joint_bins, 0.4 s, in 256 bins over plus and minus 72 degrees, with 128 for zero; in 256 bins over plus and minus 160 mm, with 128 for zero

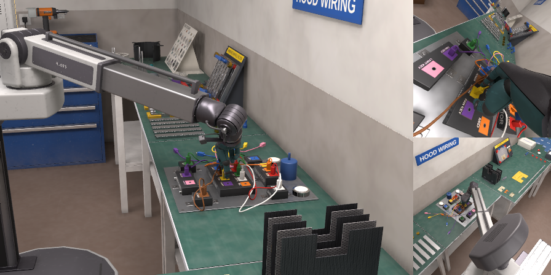R joints 38 80 310 31 -99 -130, 665 -369 54, 9 -1 -100, 1 100 -1, 16, tips 14 24 121, 15 71 123, 6 40 94, -9 31 78, -18 32 70. Torso joints 698. Base. Camera 383 -1828 678, 14 93 -33, 99 -15 0

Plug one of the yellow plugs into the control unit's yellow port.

128 131 125 128 126 129 36 128 128 128 128 128 128 128 126 124 128 128 128 128 128 128 128 128 128 128
